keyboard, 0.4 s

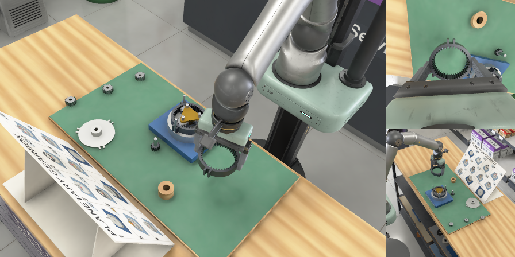R 118 737 544, 0 100 0, -90 0 44, 99. Camera 866, 6 76 65, 100 -8 0

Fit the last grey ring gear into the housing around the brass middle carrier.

> a35 r10 w84 e6 l1 x10
